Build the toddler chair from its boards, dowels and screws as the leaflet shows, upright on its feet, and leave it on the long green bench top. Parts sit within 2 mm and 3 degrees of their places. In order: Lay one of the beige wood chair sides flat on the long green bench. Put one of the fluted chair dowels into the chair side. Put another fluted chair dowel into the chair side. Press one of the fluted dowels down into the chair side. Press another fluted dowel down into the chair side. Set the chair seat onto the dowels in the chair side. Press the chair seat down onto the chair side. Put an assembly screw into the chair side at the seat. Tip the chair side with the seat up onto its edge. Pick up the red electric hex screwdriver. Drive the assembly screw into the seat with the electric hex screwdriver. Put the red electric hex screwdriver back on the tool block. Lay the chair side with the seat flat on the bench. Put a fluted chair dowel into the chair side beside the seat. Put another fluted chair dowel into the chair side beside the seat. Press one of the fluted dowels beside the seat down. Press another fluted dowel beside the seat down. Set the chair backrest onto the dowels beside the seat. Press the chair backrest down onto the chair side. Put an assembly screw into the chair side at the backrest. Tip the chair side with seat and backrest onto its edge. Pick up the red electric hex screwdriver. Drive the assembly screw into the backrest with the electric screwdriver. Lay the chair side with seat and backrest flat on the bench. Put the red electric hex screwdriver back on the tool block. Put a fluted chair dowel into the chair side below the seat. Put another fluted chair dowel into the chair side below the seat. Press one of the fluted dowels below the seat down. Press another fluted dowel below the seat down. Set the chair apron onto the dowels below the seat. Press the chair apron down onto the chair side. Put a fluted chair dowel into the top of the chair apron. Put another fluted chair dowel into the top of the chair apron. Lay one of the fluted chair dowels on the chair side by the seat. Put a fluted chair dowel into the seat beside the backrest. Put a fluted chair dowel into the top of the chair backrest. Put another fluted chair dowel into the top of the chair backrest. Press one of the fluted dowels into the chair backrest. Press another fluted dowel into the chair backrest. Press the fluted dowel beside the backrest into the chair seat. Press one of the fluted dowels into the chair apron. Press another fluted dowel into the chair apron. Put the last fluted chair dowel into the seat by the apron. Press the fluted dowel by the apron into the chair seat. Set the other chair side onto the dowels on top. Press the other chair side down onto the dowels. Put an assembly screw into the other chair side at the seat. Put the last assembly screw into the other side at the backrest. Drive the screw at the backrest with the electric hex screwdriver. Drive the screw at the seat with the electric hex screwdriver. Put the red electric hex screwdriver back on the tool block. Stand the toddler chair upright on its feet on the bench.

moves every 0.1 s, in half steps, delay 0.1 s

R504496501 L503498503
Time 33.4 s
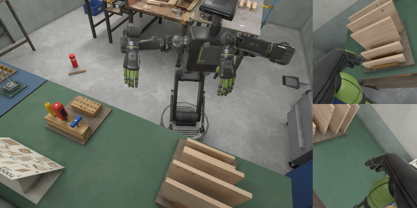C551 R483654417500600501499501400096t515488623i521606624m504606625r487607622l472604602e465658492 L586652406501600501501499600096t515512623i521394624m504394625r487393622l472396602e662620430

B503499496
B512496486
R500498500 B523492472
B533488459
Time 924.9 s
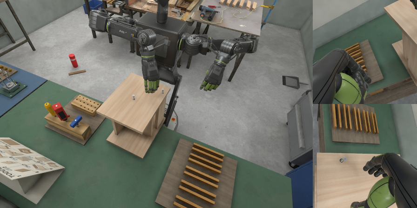C551 R497653407481596520541526413071t515504624i521591626m504590625r488591622l472593608e434606463 L567658407479597508535500594000t521456580i518452625m507456574r490460567l478461559e641634474

R396490506482486512500t500509500i500498500m500499500r500498500
R396492508484486513500t500504500i500497500m500499500e430502552 L499498502
R396496508484488513500t500498500
R394502507482488512500t500495500
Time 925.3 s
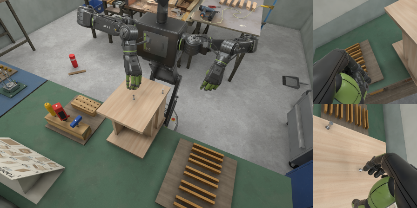C551 R477652408473596506547519414065t515510624i521590625m504589625r488589622l473588610e417606473 L568658406479597508535500594000t521456580i518452625m507456574r490460567l478461559e641634474

R395512505482488512500
R398520502484488513500
R400528501485488511500e445534556
R401536499485490511500e449536557
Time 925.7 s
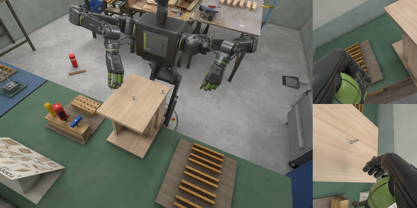C551 R452654408463592489554512417067t515506624i520588625m504588625r488589622l473588610e402612485 L567658407479597508535500594000t521456580i518452625m507456574r490460567l478461559e641634474

R403538500485490511500e454542557
R403542500485488511500e458546556
R403542500485490511500e465544555
R403540500485490511500
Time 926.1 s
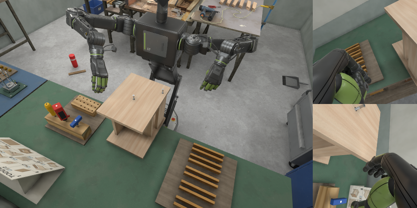C551 R431663406457587476560507420067t515506624i521588625m504588625r488589622l473588610e392621497 L568658406479597508535500594000t521456580i518452625m507456574r490460567l478461559e641634474

R403542500486488509500
R404542498486488509500
R404542498483490510500
R404542498483490510500
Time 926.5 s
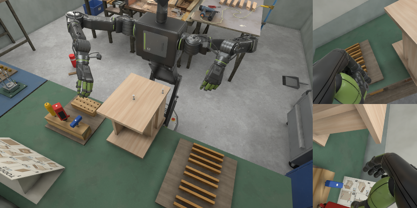C551 R409672405454581463566503425067t515506624i520588625m504588625r488589622l473588610e386631509 L568658407479597508535500594000t521456580i518452625m507456574r490460567l478461559e641634474

R401542499485490511500
R408538500487490510500e495522524
R444524501491494507500e497512512
R480506501e500500506
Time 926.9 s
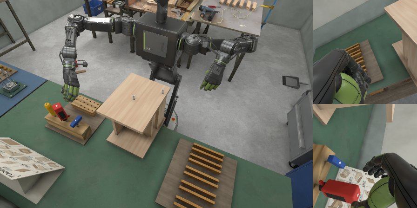C551 R389681404452572451572500430067t515506624i521588625m504588625r488589622l473588610e384638517 L567658407479597508535500594000t521456580i518452625m507456574r490460567l478461559e641634474

hold
R504496501
R504500500500502500500
R500518485504514500500
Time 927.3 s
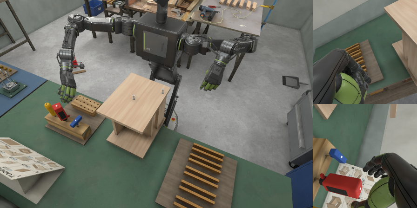C551 R386682404451570449572500431067t515506624i521588625m504588625r488589622l473588610e384638517 L567658407479597508535500594000t521456580i518452625m507456574r490460567l478461559e641634474

R497538471506524500500
R492552467504522500500
R485558468502514501500
R480560475
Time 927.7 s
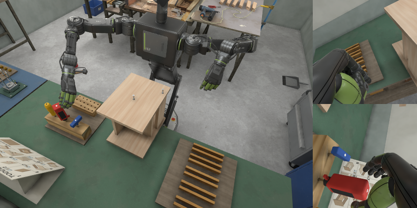C551 R385688400445572457564502423067t515506624i521588625m504588625r488589622l473588610e385639509 L567658407479597508535500594000t521456580i518452625m507456574r490460567l478461559e641634474

R480556481
R487534490
hold
hold
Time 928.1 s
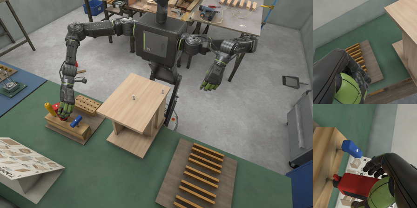C551 R381701394443572460560503420067t515506624i521588625m504588625r488589622l473588610e387644503 L567658406479597508535500594000t521456580i518452625m507456574r490460567l478461559e641634474

Rt500505500i500495500m500495500r500496500l500498500
Rl500498500
Rt500505500i501495500m500495500r500496500l500499499
Rt500504500i501495500m500495500r500495500l499502499
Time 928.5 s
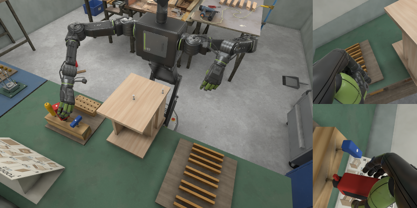C551 R381700394443572460560503420060t515509624i520584625m504584625r488586622l473584611e387644503 L568658407479597508535500594000t521456580i518452625m507456574r490460567l478461559e641634474

Rt500504500i500495500m500495500r500495500l499503498
Rt500504500i500495500m500495500r500495500l499503498
Rt500504500i500495500m500495500r500495500l499508498
Rt500504500i500495500m500495500r500495500
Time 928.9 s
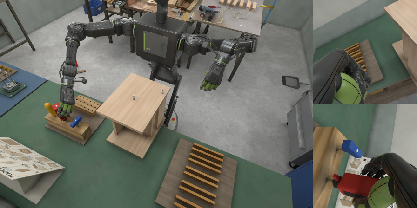C551 R381700394443572460560503420050t515514624i521578625m504578625r488580622l473582611e387644503 L567658406479597508535500594000t521456580i518452625m507456574r490460567l478461559e641634474

Rt500504500i500495500m500495500r500495500
Rt500504500i500495500m500495500r500494500
Rt500504500i500495500m500495500r500494500
Rt500502500i500499500m500499500r500493500
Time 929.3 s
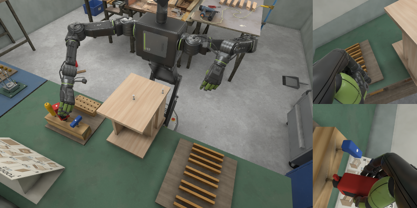C551 R381700394443572460560503420040t515517625i521572625m504573625r488574622l472590609e387644503 L567658406479597508535500594000t521456580i518452625m507456574r490460567l478461559e641634474

Rt500509498i500497499m500499499
Rt501517497i500494499m500498499r500497499
Rt501519496i500492498m500497499r500497499
Ri499491498m500495499r500496499
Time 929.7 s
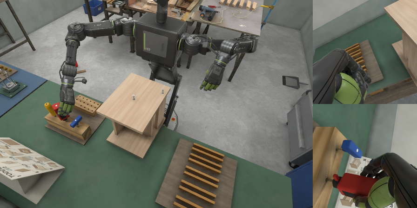C551 R381700394443572460560503420038t516518624i521571625m504572625r487570622l472590609e387644503 L567658407479597508535500594000t521456580i518452625m507456574r490460567l478461559e641634474

Ri499490498r500496499
hold
Rt500518497
hold
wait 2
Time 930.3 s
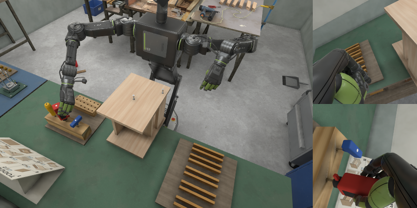C551 R381700394443572460560503420037t516519624i521571625m504571625r487570622l472590609e387644503 L567658406479597508535500594000t521456580i518452625m507456574r490460567l478461559e641634474

R499494502
R499476502
R500454500
R501440498
R502444501
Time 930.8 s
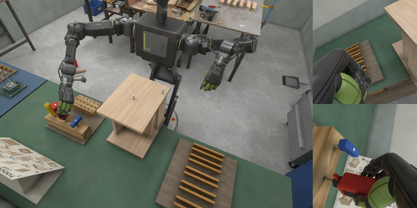C551 R381696394443572460560503420037t516519625i521571625m504571625r487570622l472590609e387642504 L567658406479597508535500594000t521456580i518452625m507456574r490460567l478461559e641634474

R501462503
R501484503
Rt498518496
hold
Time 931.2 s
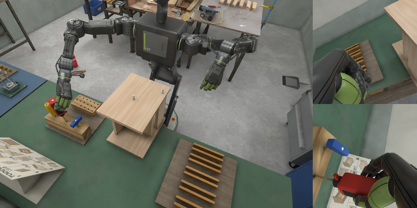C551 R381689394444572460561503420037t516519625i521571625m504571625r487570622l472590609e387640505 L567658407479597508535500594000t521456580i518452625m507456574r490460567l478461559e641634474

hold
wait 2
R503496503
hold
hold
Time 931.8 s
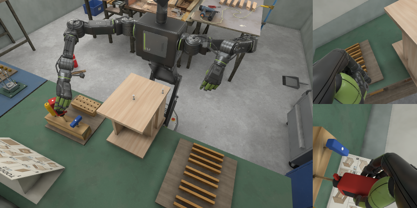C551 R381689394444572460561503420037t516519624i521571625m504571625r487570622l472590609e387640505 L567658407479597508535500594000t521456580i518452625m507456574r490460567l478461559e641634474

hold
R502460501
R504422501e502464501
R524404505498494499500
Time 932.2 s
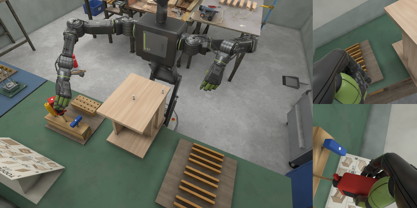C551 R381684393444572460561503420037t516519624i521571625m504571625r487570622l472590609e387639505 L567658406479597508535500594000t521456580i518452625m507456574r490460567l478461559e641634474

R545412512500488500500
R561416516500484500500
R569418517500482500500
R571422516500480500500
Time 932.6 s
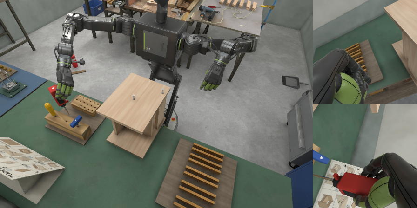C551 R391666395448572454568502427037t516519624i521571625m504571625r487570622l472590609e387631507 L567658407479597508535500594000t521456580i518452625m507456574r490460567l478461559e641634474

R571422516500480500500
R571422516500480500500e507468499
R571422516500480500500e509464499
R572422518498480499500t497517496r501496499
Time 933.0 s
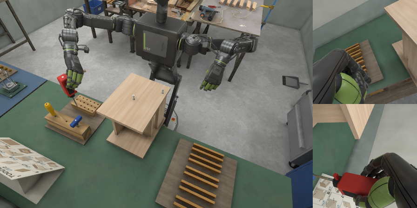C551 R407650398456572447578502438037t516519624i521571625m504571625r487570622l472590609e388626508 L567658406479597508535500594000t521456580i518452625m507456574r490460567l478461559e641634474

R571422518498480499500
R571422518500480500500
R571422516500480500500
R571422516500480500500
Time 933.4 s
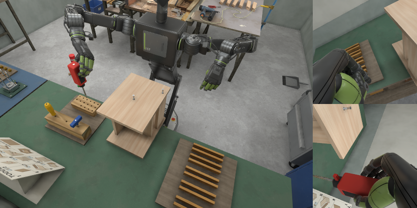C551 R421636401463572441586502449037t515519624i521571625m504571625r488570622l472590609e390619506 L567658407479597508535500594000t521456580i518452625m507456574r490460567l478461559e641634474

R571422518500480500500e521462480
R571422518500480500500e523460479
R572424518498480499500e527462476
R578432516498480499500e529466471
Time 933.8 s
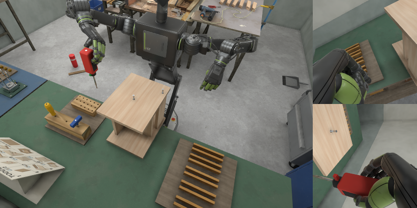C551 R439617404474572435594502465037t515519624i521571625m504571625r488570622l472590609e394611501 L568658406479597508535500594000t521456580i518452625m507456574r490460567l478461559e641634474

R583440514500478500500e532468468
R590454512500474500500e534472464
R595468510498474499500e533480461
R598482509498474499500e533484460
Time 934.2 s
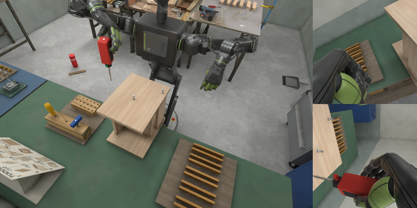C551 R458606406486571431598502482037t515519624i521571625m504571625r488570622l472590609e401605494 L568658406479597508535500594000t521456580i518452625m507456574r490460567l478461559e641634474

R600492508498472499500e534488458
R600496508498472499500e538492455
R600498508500472500500e541494452
R601500506500472500500e545494451
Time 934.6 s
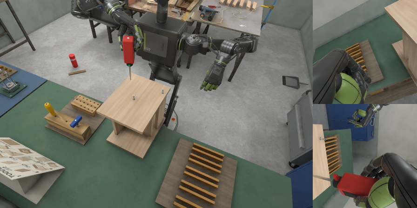C551 R481605407500571430600502502037t515519624i521571625m504571625r488570622l472590609e409602485 L568658406479597508535500594000t521456580i518452625m507456574r490460567l478461559e641634474

R601500506498474499500e550496451
R601500506498474499500e554498453
R598500507498472499500e558500452
R589508508498474499500e554506457
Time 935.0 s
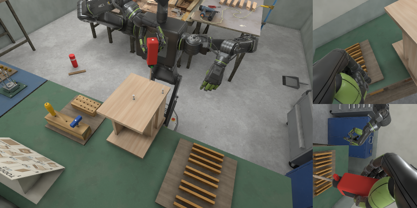C551 R504606407514571431597502523037t515519624i521571625m504571625r488570622l472590609e420601475 L568658406479597508535500594000t521456580i518452625m507456574r490460567l478461559e641634474

R575522506498480499500e543512463
R543540505498488499500e519520475
R513550505e494524487
R498534506e491516496
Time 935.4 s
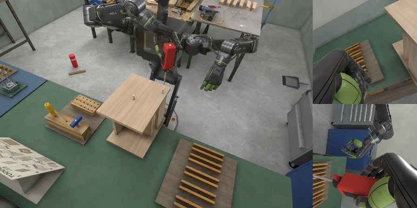C551 R518613407523571433594503535037t515519624i521571625m504571625r488571622l472590609e428603467 L568658406479597508535500594000t521456580i518452625m507456574r490460567l478461559e641634474

R496510505e498504499
Rt499518496i500491498e503500499
hold
R500496504
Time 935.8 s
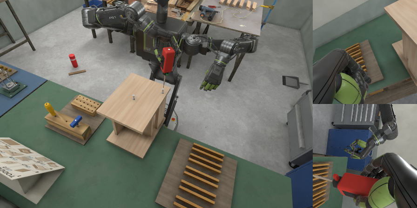C551 R518616407523570433594502535037t515519624i521571625m504571625r488571622l472590609e426606467 L567658406479597508535500594000t521456580i518452625m507456574r490460567l478461559e641634474

R498500506
R496504509
R496508509
R498508510
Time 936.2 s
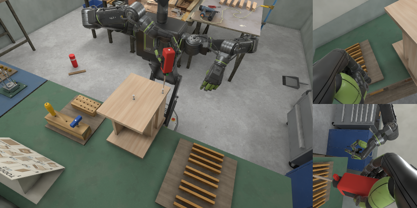C551 R518617408523570433594503535037t515519624i521571625m504571625r488571622l472590609e426606467 L568658406479597508535500594000t521456580i518452625m507456574r490460567l478461559e641634474

R500508511
R500506511
R499502508
hold
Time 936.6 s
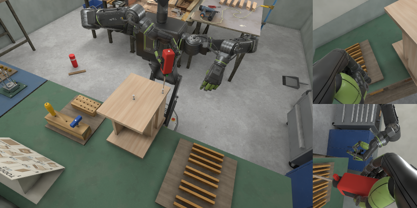C551 R518619409523571433594502535037t515519624i521571625m504571625r488571622l472590609e425607467 L568658406479597508535500594000t521456580i518452625m507456574r490460567l478461559e641634474

hold
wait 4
R498500506
R498502506
R496502505
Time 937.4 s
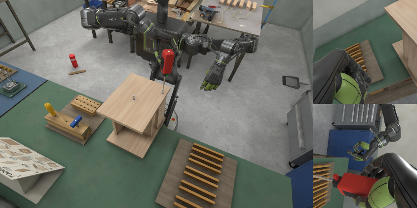C551 R518620409523571433594503535037t515519624i521571625m504571625r488571622l472590609e424607467 L568658406479597508535500594000t521456580i518452625m507456574r490460567l478461559e641634474

R497502503
R499502504
R499502504
R499502504
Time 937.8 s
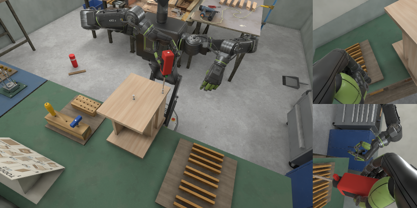C551 R517621409523570433594503535037t515519624i521571625m504571625r488571622l472590609e424608467 L568658406479597508535500594000t521456580i518452625m507456574r490460567l478461559e641634474

R498502506
R498502506
R499502504
R499502504
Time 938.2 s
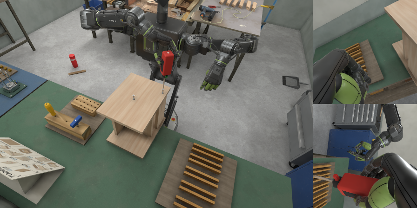C551 R517622409523570433594502535037t515519624i521571625m504571625r488571622l472590609e423608467 L568658406479597508535500594000t521456580i518452625m507456574r490460567l478461559e641634474

Rt500518496i500491498r500496499
hold
hold
R499504502t502527493i500486497m500493498r500495498l500499500
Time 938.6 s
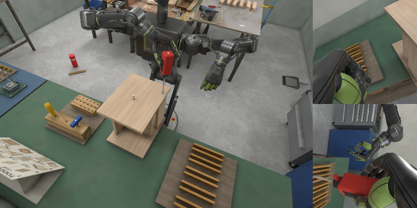C551 R517622410523570433594502535037t515519624i521571625m504571625r487571622l472590609e423608467 L568658407479597508535500594000t521456580i518452625m507456574r490460567l478461559e641634474

R499508502t503536489i500482495m501490497r500494498
R499510502t503537488i499481495l500498501e501500498
R499512502502500501500t505538487i499481494m501489497r501495499l500497501e501500498
R500514500l500498501e500500500
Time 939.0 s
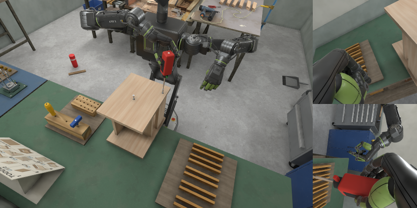C551 R518623410524570433594502535036t512519624i521569625m504571625r487571622l472589609e423608467 L568658407479597508535500594000t521456580i518452625m507456574r490460567l478461559e641634474

R498514499t507538487
Ri500483495l500501500
hold
R496512499t509539487l500501500
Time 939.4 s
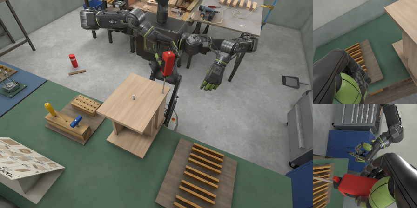C551 R518623410524570433593502535036t511519624i521569625m504571625r488572622l472587610e423608467 L568658407479597508535500594000t521456580i518452625m507456574r490460567l478461559e641634474

R496512499
R496512499
R496512499t510539486m500490497r500494499
R496512499
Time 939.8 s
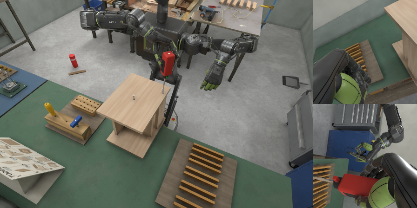C551 R518624410524570433593502536036t512519624i522569625m505571625r488572622l472588610e423608467 L568658407479597508535500594000t521456580i518452625m507456574r490460567l478461559e641634474

R496512499
R496512499
R496512499
R496512499t511539486
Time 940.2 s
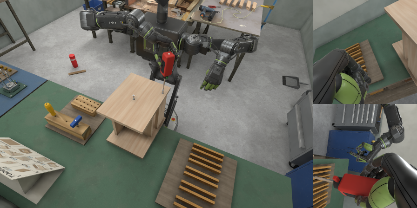C551 R518624410524570433593502536036t512519624i522569625m504571625r487572622l472588610e423609467 L568658407479597508535500594000t521456580i518452625m507456574r490460567l478461559e641634474

hold
R498512499
R498514499
hold
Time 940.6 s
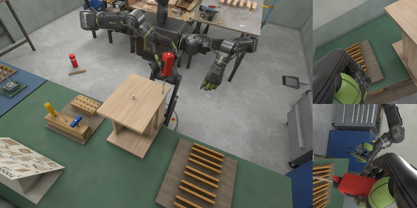C551 R518624410524570433593502536036t513519624i522569625m504571625r487572622l472588610e423609467 L568658407479597508535500594000t521456580i518452625m507456574r490460567l478461559e641634474

Rt512539486
R496514499
hold
R496514499
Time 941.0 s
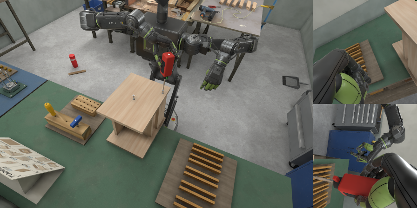C551 R518625410524570433593502536036t513519625i522569625m504571625r487572622l472588610e423609467 L568658407479597508535500594000t521456580i518452625m507456574r490460567l478461559e641634474

hold
R498514499t513539485i498483495m499490497
hold
R498512499
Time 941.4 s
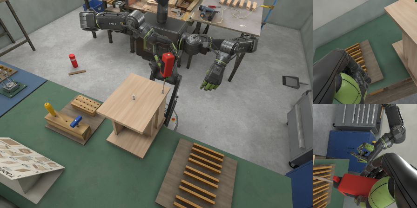C551 R518625410525570433593502536036t513519625i521569625m504570625r487572622l472588610e422609467 L568658407479597508535500594000t521456580i518452625m507456574r490460567l478461559e641634474

R498512499
Rt514540486r500495499
R498510499
R498510499
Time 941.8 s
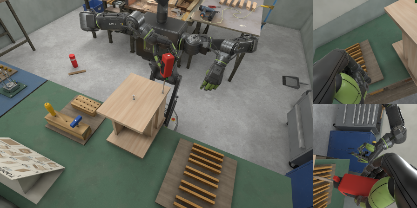C551 R518626410524570433593503537036t513518624i520569625m503570625r487571621l472588610e422610467 L568658407479597508535500594000t521456580i518452625m507456574r490460567l478461559e641634474

R498510499
hold
hold
R497510501t515540485m501491498
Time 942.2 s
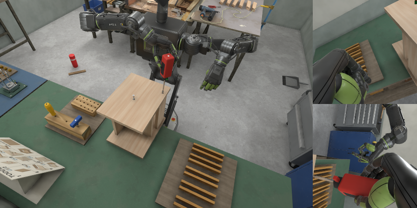C551 R518626410525570433593503537036t513518624i520569625m503570625r487571621l472588610e422610466 L568658407479597508535500594000t521456580i518452625m507456574r490460567l478461559e641634474

hold
hold
R498510499
hold
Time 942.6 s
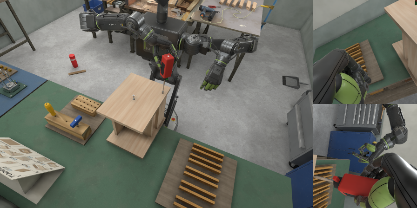C551 R518627410525570433593503537036t513518624i521568625m504570625r487572621l472588610e422610466 L568658407479597508535500594000t521456580i518452625m507456574r490460567l478461559e641634474

hold
R500508500t516541485
hold
R498508499
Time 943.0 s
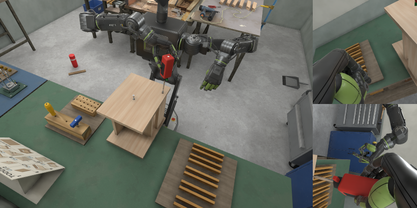C551 R518627410525570433593503537036t513518624i521568625m504570625r487572621l472588610e422610466 L568658407479597508535500594000t521456580i518452625m507456574r490460567l478461559e641634474

R497510501
hold
hold
hold
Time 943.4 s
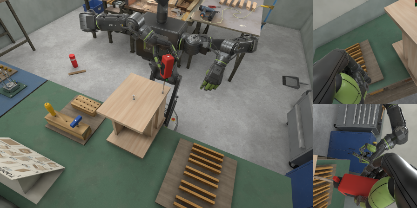C551 R518627410525570433593503537036t513518624i521568625m504570625r487572621l472588610e422611466 L568658407479597508535500594000t521456580i518452625m507456574r490460567l478461559e641634474

R499510497
Rt517541485
hold
R498510499
